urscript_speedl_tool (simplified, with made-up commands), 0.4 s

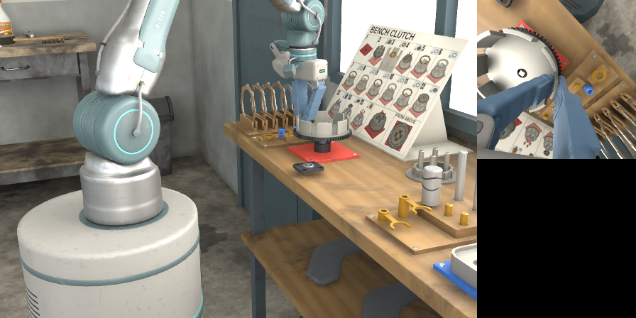R 147 371 1421, 1 100 0, -66 1 75, 6. Base. Camera 437, -1 31 95, 100 3 0

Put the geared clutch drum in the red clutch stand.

speedl(in_tool([0.001, 0.001, 0.041, 0.00, 0.00, 0.00]), a=5)
rq_move(255)
set_base([0.000, 0.000, 0.000])
